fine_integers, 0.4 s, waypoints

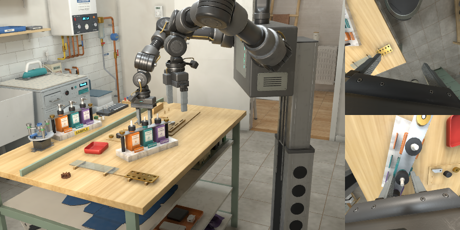R 564 -97 143, -1 0 -100, 93 -36 0, 43. L 420 291 335, 0 0 -100, -39 92 0, 110. Base. Camera 454 1598 709, -1 -95 -30, -100 2 -3
56401,-9711,14263,-25878,-17793,97,4267,42023,29131,33488,-6220,30770,3,11000,0,0,0

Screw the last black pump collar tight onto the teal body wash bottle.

56384,-9734,14275,-14999,-27639,75,4267,42013,29158,33493,-6219,30768,2,11000,-3,0,3
